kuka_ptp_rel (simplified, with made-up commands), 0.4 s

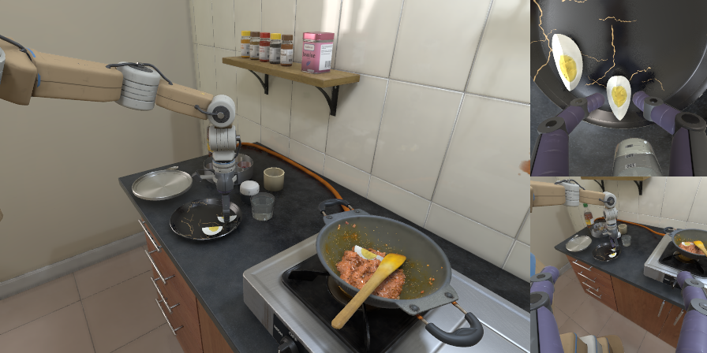R joints 125 52 -117 144 -5 -3 -157, 280 -17 429, 15 93 -35, 97 -20 -13, 126, tips 0 -74 146, 0 74 147. L joints 58 64 -73 53 -71 -3 3, 331 596 30, -1 0 -100, -28 96 0, 30, tips 0 24 146, 0 -23 147. Torso joints 585. Camera 555 -141 557, -13 87 -47, 99 15 1

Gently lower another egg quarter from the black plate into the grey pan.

L: PTP_REL {A1 -1.04, A2 -1.05, A3 -0.29, A4 -1.47, A5 1.44, A6 0.35, A7 -0.51}
